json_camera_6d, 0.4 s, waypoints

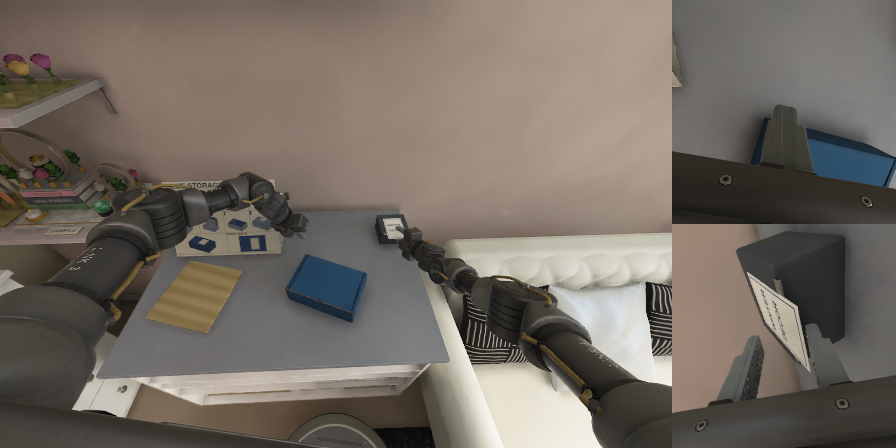R 249 41 945, -26 -33 91, 2 94 35, 40. L -125 40 864, 30 45 84, 94 1 -34, 0. Base. Head 6 45. Camera 792, 0 -70 -71
{"right": {"position": [0.249, 0.041, 0.945], "rotation": [0.965, -0.111, 0.239, 0.022, 0.938, 0.347], "gripper": 0.040}, "left": {"position": [-0.125, 0.040, 0.864], "rotation": [0.165, -0.893, 0.418, 0.940, 0.013, -0.342], "gripper": 0.000}, "base": [0.000, 0.000, 0.000], "head": [0.110, 0.794]}

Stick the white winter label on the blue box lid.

{"right": {"position": [0.249, 0.042, 0.944], "rotation": [0.965, -0.110, 0.238, 0.021, 0.938, 0.347], "gripper": 0.003}, "left": {"position": [-0.124, 0.040, 0.864], "rotation": [0.165, -0.893, 0.419, 0.940, 0.013, -0.342], "gripper": 0.000}, "base": [0.000, 0.000, 0.000], "head": [0.110, 0.793]}
